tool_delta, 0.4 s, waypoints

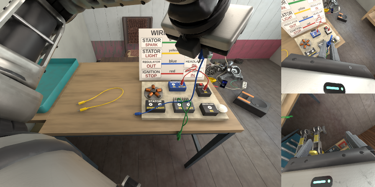R 422 149 -38, 0 100 0, 88 0 -48, 110. L 145 121 257, 51 67 53, 72 0 -69, 12. Base. Head 29 46. Camera 473, 0 72 70, 100 0 0

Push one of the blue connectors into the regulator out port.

R500500500 L510501492500500500488 B500500500
